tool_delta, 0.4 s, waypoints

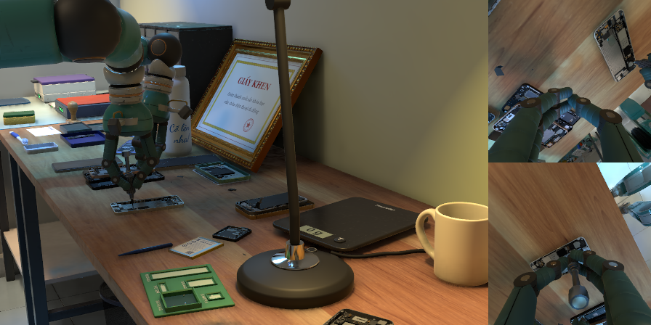R -214 332 1191, 0 100 0, -99 0 10, 3, tips 0 -9 145, 12 9 146, -12 13 145. L -214 337 1347, -20 95 -23, -33 -29 -90, 0, tips 0 6 145, 12 -4 146, -12 -3 146. Base. Camera 391, -1 25 97, 100 2 0

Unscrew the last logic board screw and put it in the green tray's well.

R500500499500500500497t500516492i500494498m500481492 L500500500t500498499i500502499m500502500 B500500500
